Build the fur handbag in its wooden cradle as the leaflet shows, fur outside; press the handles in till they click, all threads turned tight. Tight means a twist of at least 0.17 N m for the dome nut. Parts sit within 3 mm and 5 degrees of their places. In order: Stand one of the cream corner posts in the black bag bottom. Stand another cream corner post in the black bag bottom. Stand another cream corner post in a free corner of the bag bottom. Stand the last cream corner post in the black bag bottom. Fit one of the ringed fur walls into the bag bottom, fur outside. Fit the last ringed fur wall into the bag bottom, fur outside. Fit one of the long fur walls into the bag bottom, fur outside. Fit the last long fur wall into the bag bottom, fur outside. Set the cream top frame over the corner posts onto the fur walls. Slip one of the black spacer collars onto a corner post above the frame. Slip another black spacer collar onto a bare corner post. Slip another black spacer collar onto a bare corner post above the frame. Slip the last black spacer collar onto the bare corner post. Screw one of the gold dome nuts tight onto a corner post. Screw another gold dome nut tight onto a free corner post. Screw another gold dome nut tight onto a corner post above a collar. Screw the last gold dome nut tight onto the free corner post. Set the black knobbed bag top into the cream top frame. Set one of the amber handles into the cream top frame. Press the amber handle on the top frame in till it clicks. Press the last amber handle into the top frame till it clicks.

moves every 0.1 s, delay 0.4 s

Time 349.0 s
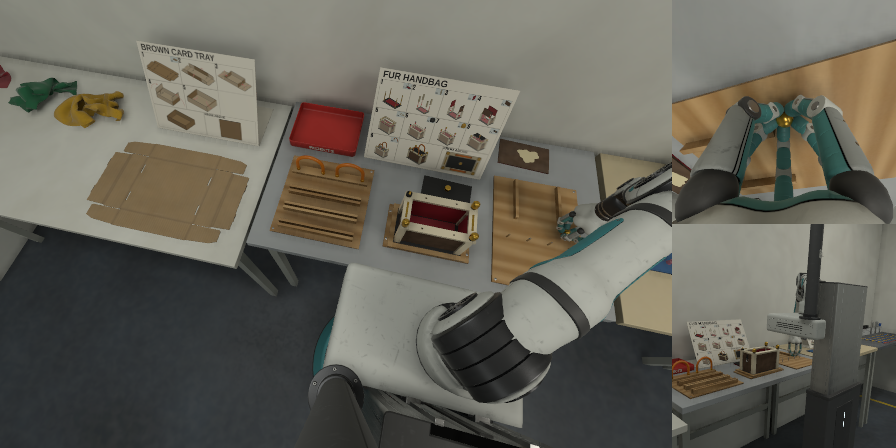C566 R685730340500600500401500488015t500485646i515494645m509513646r490512646l486496646e622597300

R497499500
R497498501
hold
hold
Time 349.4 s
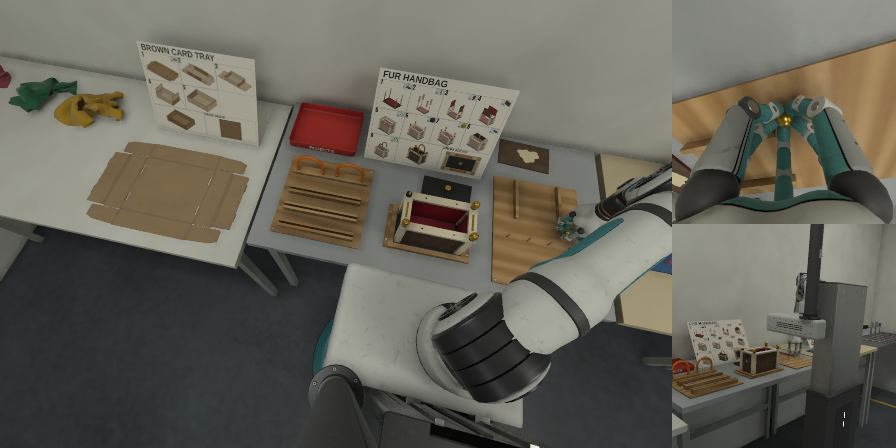C566 R685730340500600500401500488015t500485646i515494646m510513646r491512647l486496646e622597300

R499498499
R499492499
R498484499m488484488r513484488l519504489
R496474499500499500500
R491466500500498500500
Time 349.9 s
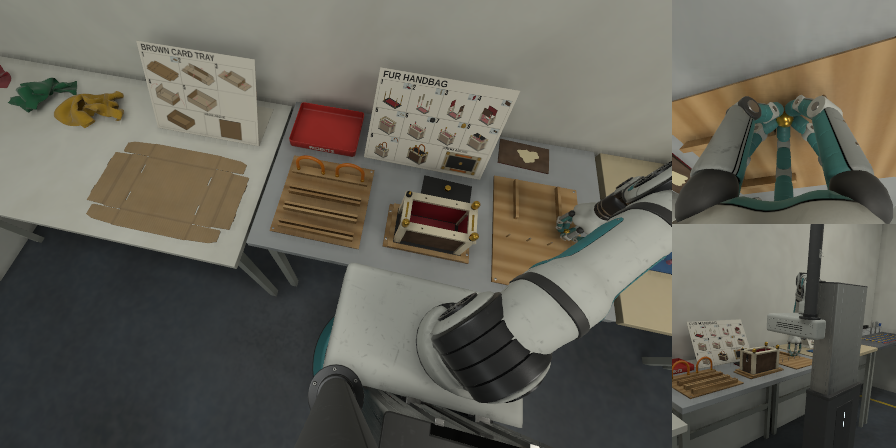C566 R685730341500600500401500488015t500485646i516495646m510513646r490512647l486496646e622597301

R477463503500495500500
R462464505500491501500
R450467506500487501500t500514492i483508489m487483488r514484487l520504488
R444470507500486500500t500516491i480508487m486481486r515482485l522505486
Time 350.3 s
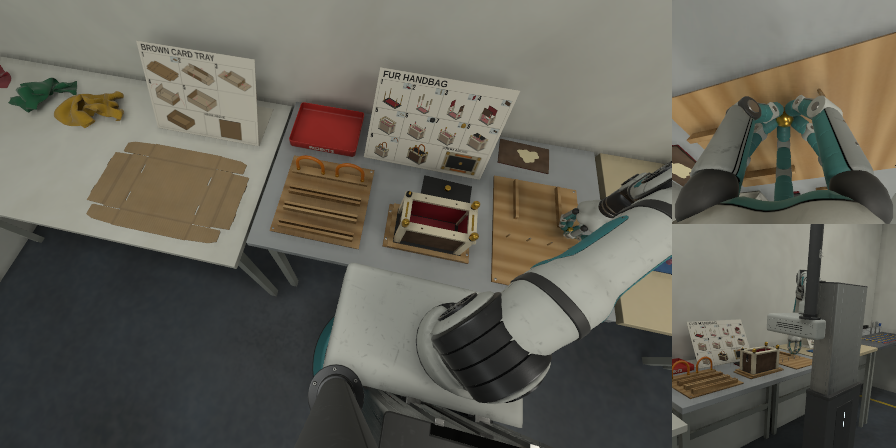C566 R684724340500600500401500487015t500485646i516495646m509513646r490512647l486496646e621591300

R441473508500485500500t500517489i478509484m484479483r517480482l525506483
R440475508499485501500t500518489i477509484m484478482r517479482
R439477508499485501500
R438479508500484501500
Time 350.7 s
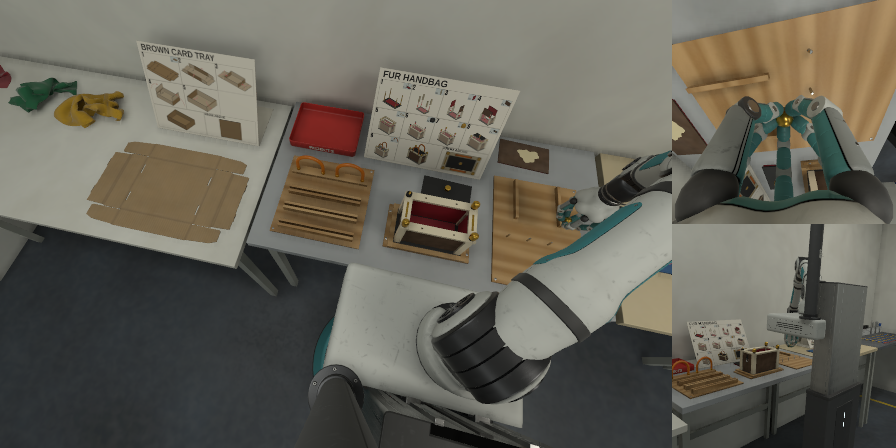C566 R670709343500600501403500474015t500485646i516495646m509513646r490512647l486496646e612573300

R438480507500484501500
R438481508500484501500
R438482508500484501500
R438483508500485501500
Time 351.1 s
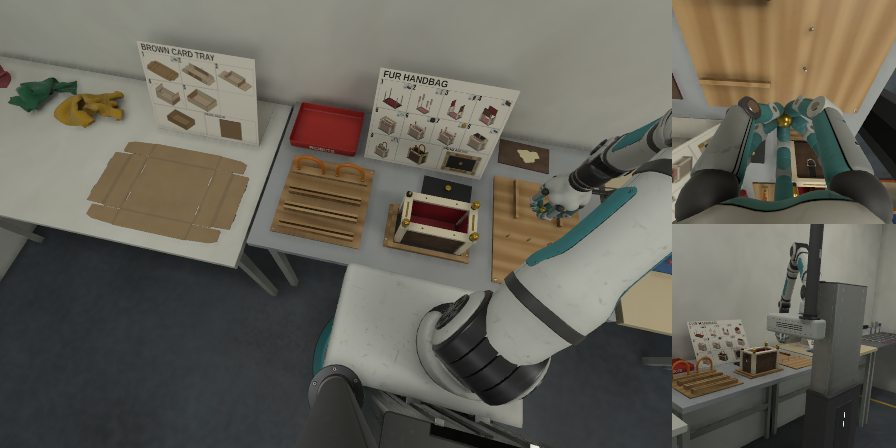C566 R644698347501600500412501453015t500485646i515495645m509513646r490512646l486496646e597556302

R438484508500484501500
R438485508500484501500
R438486508500484501500
R437487509500484501500
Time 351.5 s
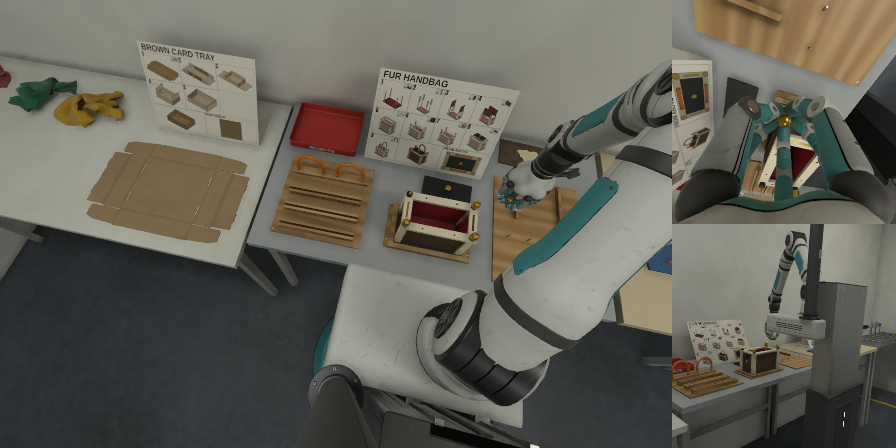C566 R617690351500600500426500433014t500485646i515495645m509513646r490512646l486496646e582546301

R437489509500484501500
R438492508500484501500
R444495508500486501500
R453499506500488501500
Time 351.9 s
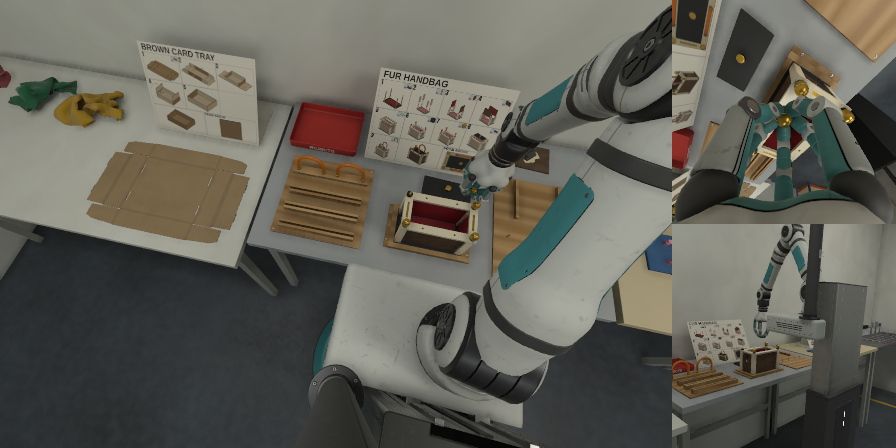C566 R590683355500600500444500417014t500485646i515495645m509513646r490512646l486496646e567539299

R469503504500492501500i478510484m484478481r518480482l525506483
R483506502500495501500
R494505501
hold
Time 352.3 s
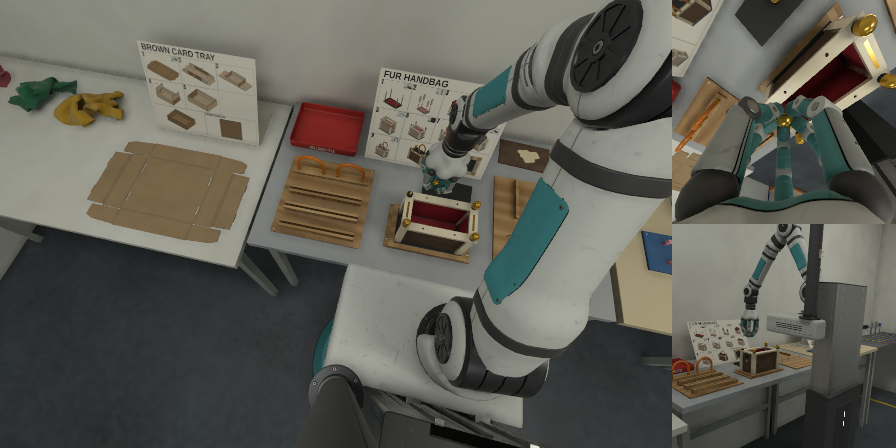C566 R563680359501600500464500407015t500485646i515495645m509513646r490512646l486496646e555536298

hold
Rt500513493i484508490m488484488r514485488l519504489
R500499499500500501500i485508490r514486488l518503489
hold
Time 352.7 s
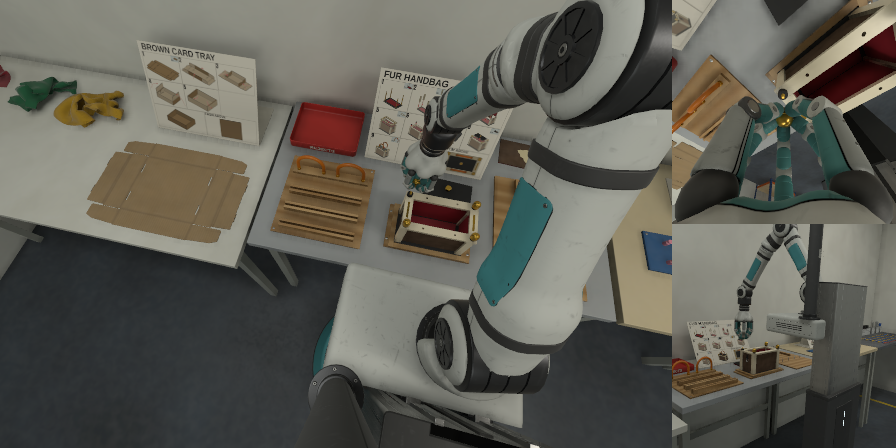C566 R554682361500600500473500404014t500485646i515495645m509513646r491512646l486496646e552538300

R501502499
R501508499
R501514500
R501519500
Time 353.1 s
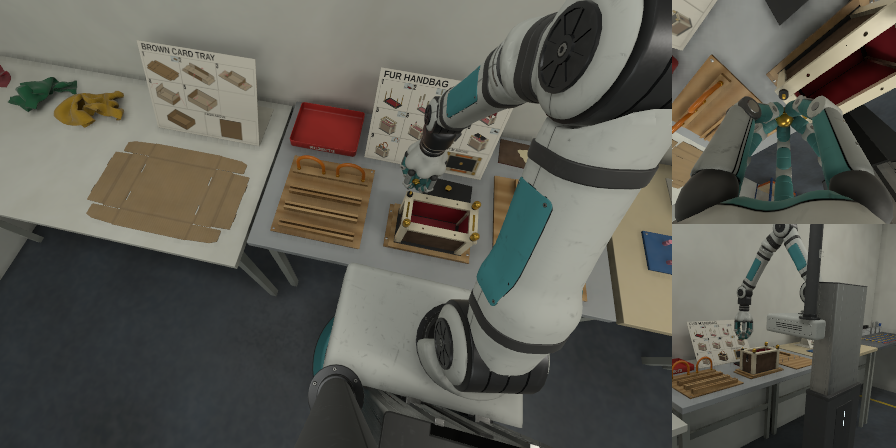C566 R554682361500600500473500404015t500485646i515495646m509513646r490512647l486495646e552538300

R501518499501500500500
R501513498
R501508498i484507490l518504489
R501506498
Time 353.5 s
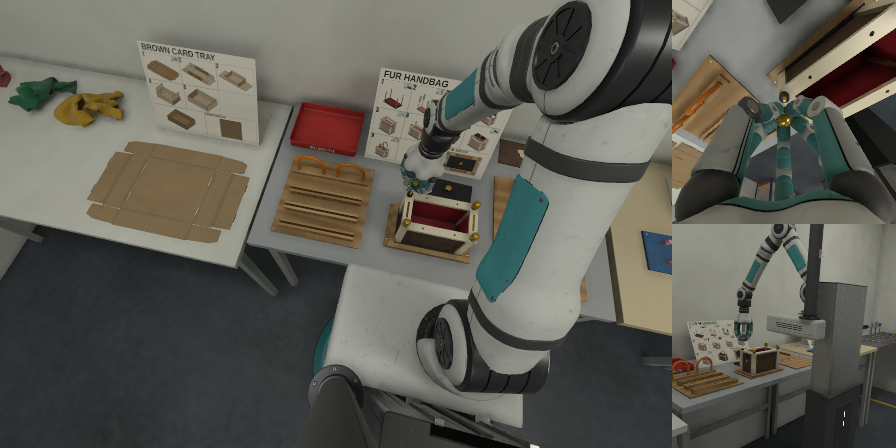C566 R554686361499600499473499404015t500485646i516495646m509513646r491512647l486495646e552540303

R501505498
R501505499
R501504499
hold
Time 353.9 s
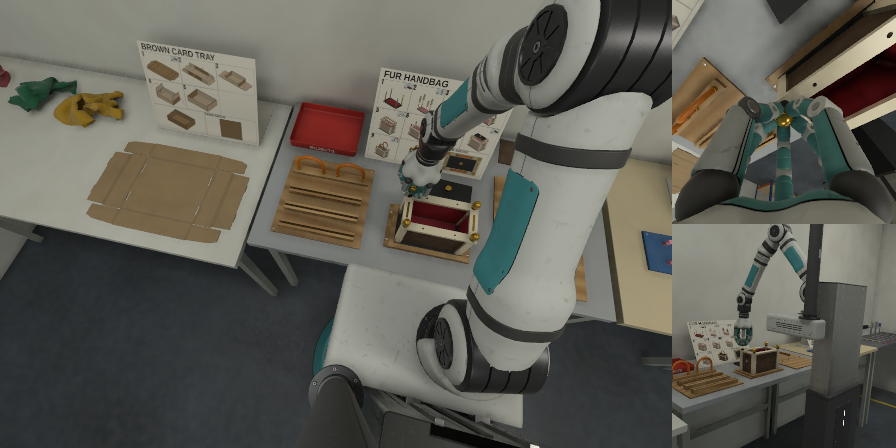C566 R554692361499600500473500404015t500485646i516495646m509513646r491512647l486495646e552543308

Rt500514492i483508489m487482487r515485487l520504488
Rt500513492i484507490m488483487r515486488l518504489
Rt500514492i483508489m487482487r515485487l519504488
R501500499500512500500t500517490i479509486m485479483r517482484l523506485
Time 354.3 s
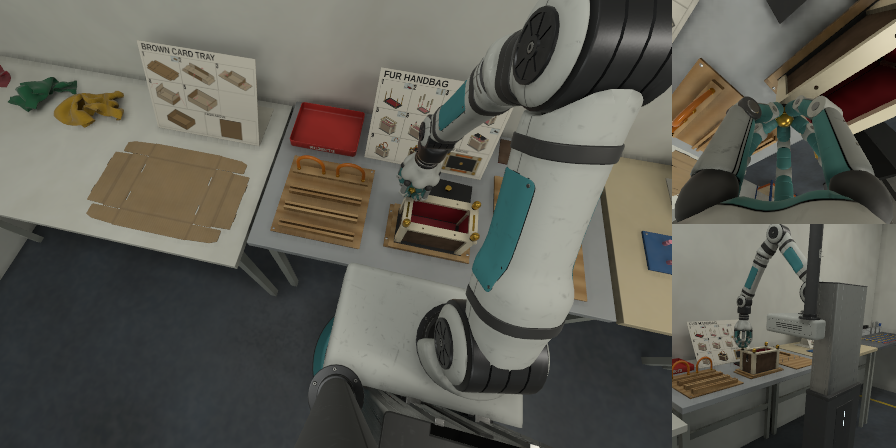C566 R554695361499600500473500404015t500485646i516495646m509513646r491513647l486496646e552544310

R501500499500533500500t500518489i477509484m484477481r519480482l525506483
R501500499500547500500m483478481
R501500499500550500500
R501500498500550500500i477510484r518479482l525505483
R500500498500550500500
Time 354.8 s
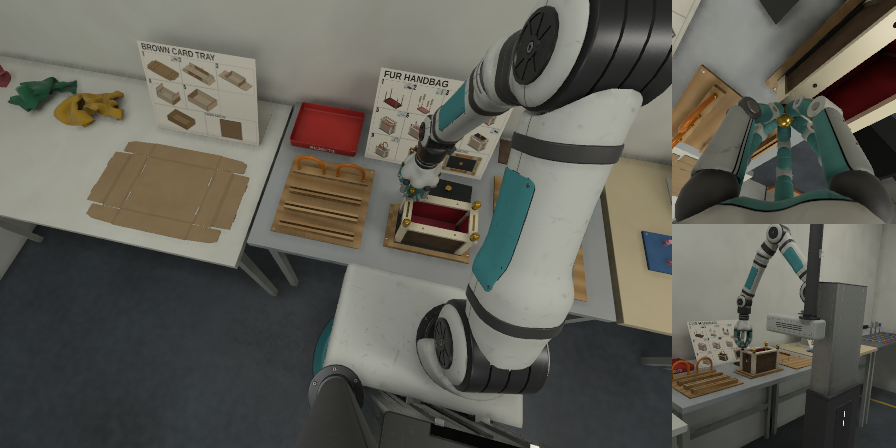C566 R554695361499600500460500409015t500486646i516495646m510513646r491513646l486496646e552544310

R500500498500550500500
R500500498500550500500
R500500498500550500500
R500500498500550500500
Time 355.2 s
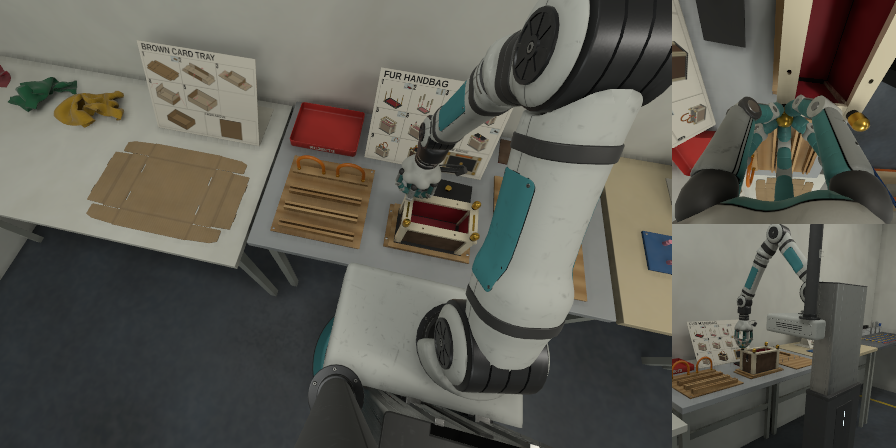C566 R554695361500600501408500461014t500485646i515494646m510513646r491513646l486496646e552544310

R500500498500550500500i478511484l525504483
R499500498500550500500
R499500499500550500500
R500500499500550500500
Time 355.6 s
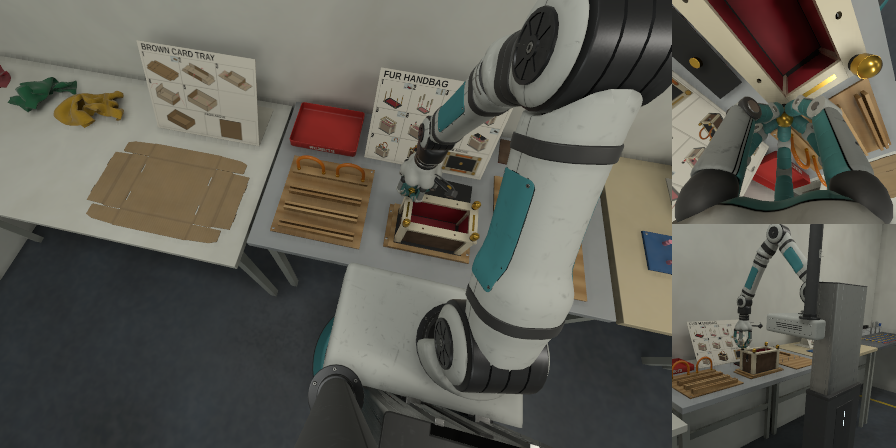C566 R554695361500600501406500535014t500485646i515494646m510512646r491512646l486496646e552544309

R500500499500551500500
R499500499500552500500
R499500499500553500500
R500500499501553500500
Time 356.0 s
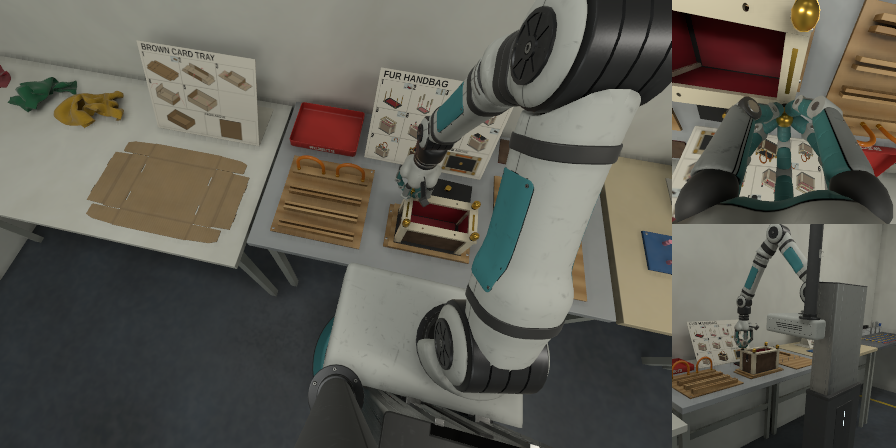C566 R554695361501600500456500590014t500485646i515495646m510513646r491512646l486496646e551544310

R500500500501552501500
R500500500500552501500
R500500500500552500500
R500500500500552500500
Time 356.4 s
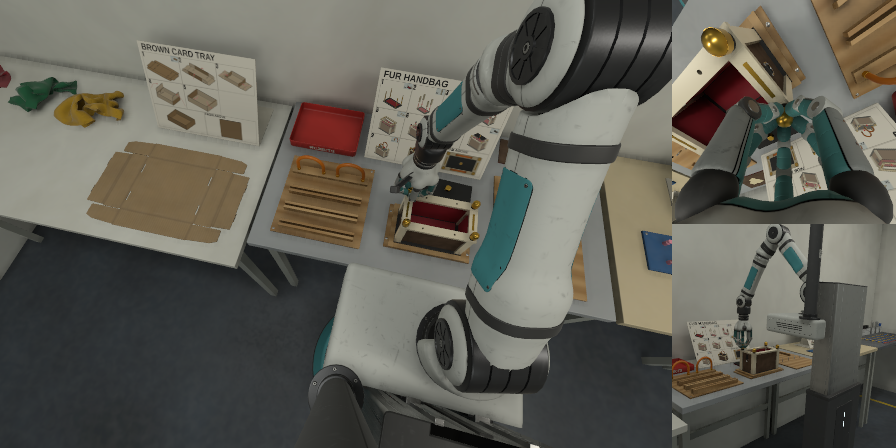C566 R554695361501600499533500594014t500485646i515495645m509513646r491512646l486496646e551544310

R500500500501553500500
R500500500501553500500
R501500500500552500500
R501500500500552500500
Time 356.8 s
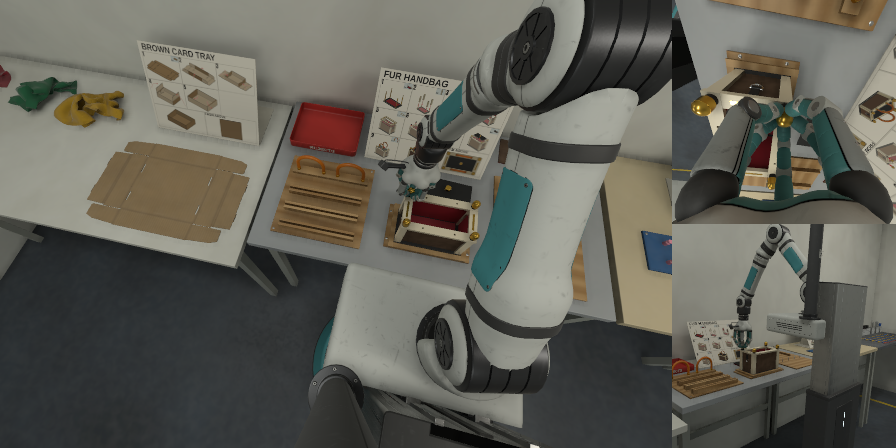C566 R554695361501600499590500543014t500486646i515495645m509513646r491512646l486496646e551545310

R501500500501553500500
R501500500501553500500
R501500500501552500500
R501500500500552500500
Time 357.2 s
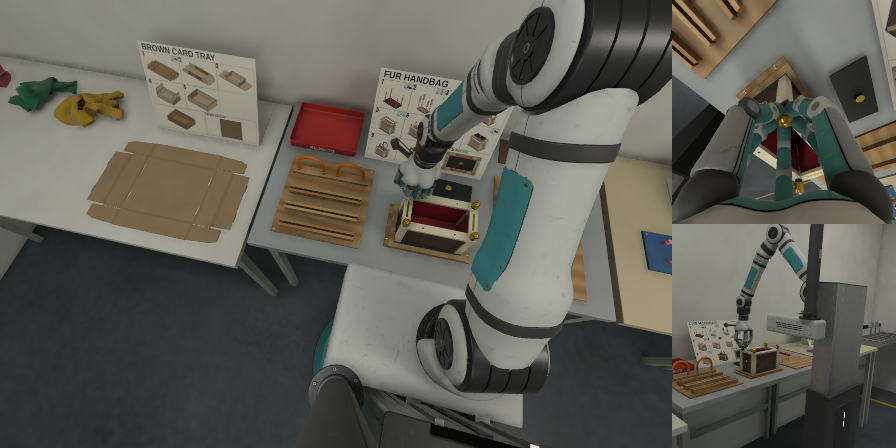C566 R554695361500600499594500466014t500485646i515495645m509513646r491512646l486496646e552545310

R501500500500539500500
R501500499500517500500
R501500499501504500500
hold
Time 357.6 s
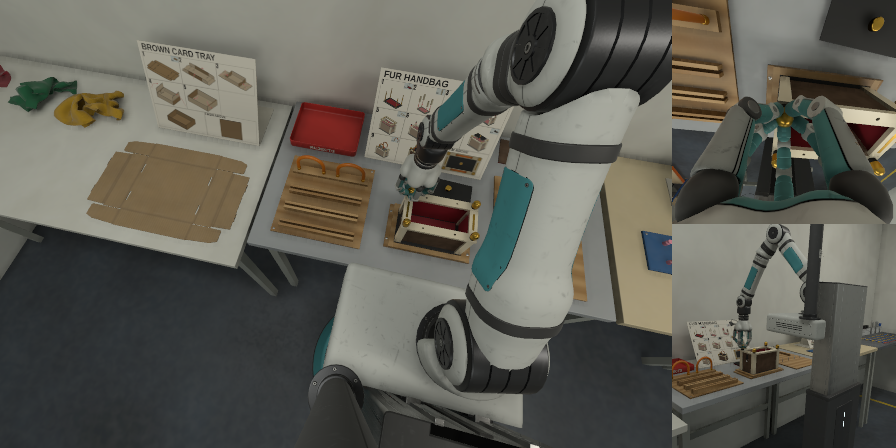C566 R554695361500600500541500409014t500486646i515495645m509513646r491512646l486496646e552545310

Ri479510485m483479482r517481483l524504484
R501500499500499500500t500509495i489506494m491489493r509490493l512502493
Rt500499500i499500500m500499500r500499500l501500500
Ri501500500m501500500r500501500l499500500
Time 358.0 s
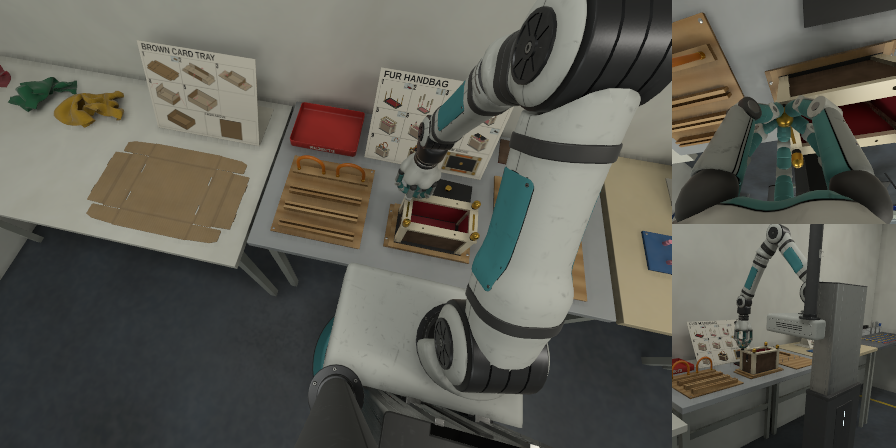C566 R554695361499600500516500401014t500486646i515495645m509513646r491512646l486496646e552545310

Rm500500499
Rt500500499i501500499m500500499r500500499l500500499
R501500499t500499499m501501499r500501499l499499499
Rt500495500i504499500m502503500r498503500l496498500
Rt500495500m503503499r498504499
Rt500497500i503499500m502502500l497499500
Rt500499500m501501500r499502500l498499500
R501499499500486500500i500500501
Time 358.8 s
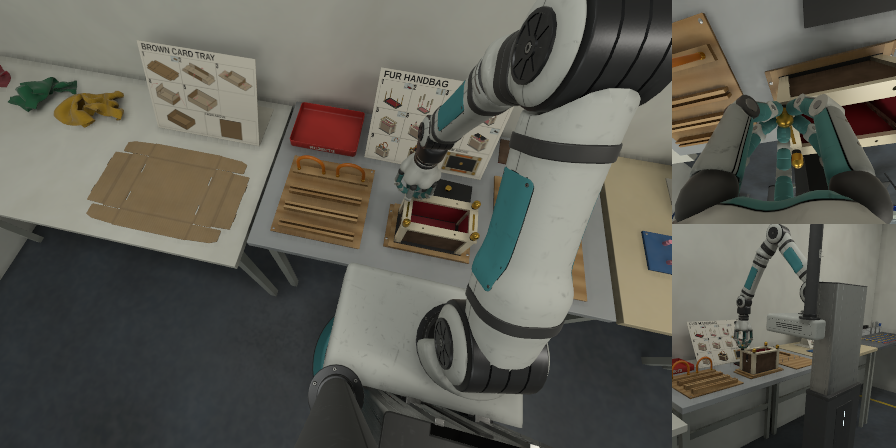C566 R554695361499600500517500401020t500483646i518494646m511515647r489515647l484496646e552545310

R501499499500463500500t500499501
R501499498500450500500
R501499498500448500500
R501499498500448500500
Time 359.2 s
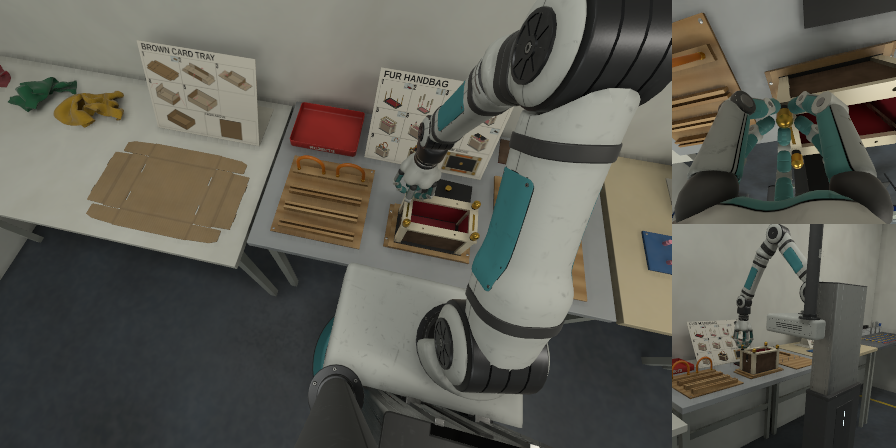C566 R554695361499600500517500401027t500479646i521493645m513517646r487518646l480494646e552545310

R500499499500448500500
R500499499500448500500
R501499499500448501500
R501499499500449501500
